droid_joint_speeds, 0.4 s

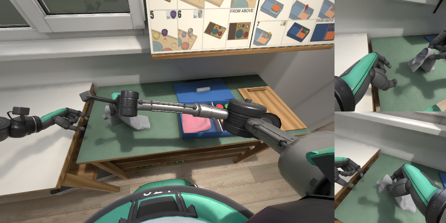R joints 59 13 -78 102 20 -68 95, 442 174 149, -1 50 -87, 100 3 1, 0, tips 15 40 123, 17 55 124, 7 45 62, -10 43 56, -22 42 51. L joints 0 86 -24 104 130 -26 -7, 432 313 104, -8 -66 -75, -100 0 10, 24, tips 15 -20 124, 15 -74 125, 7 -43 74, -10 -40 66, -22 -40 59. Torso joints 282. Base. Head -8 49. Camera 113 -11 568, 58 -9 -81, -14 -99 1

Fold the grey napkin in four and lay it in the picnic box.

[0.00, 0.00, 0.01, 0.00, 0.01, 0.00, 0.00, 1.00, 0.000, 0.000, 0.000, 0.000, 0.000, 0.000, 0.000, 0.000, 0.000, 0.000, 0.000, 0.000, 0.000, 0.000, 0.000, 0.00, 0.00, 0.00, 0.00, -0.01, 0.00, 0.01, 0.75, 0.000, 0.000, 0.000, 0.000, 0.000, 0.000, 0.000, 0.000, 0.000, 0.000, 0.000, 0.000, 0.000, 0.000, 0.000, 0.000, 0.000, 0.000, 0.000, 0.00, 0.00]
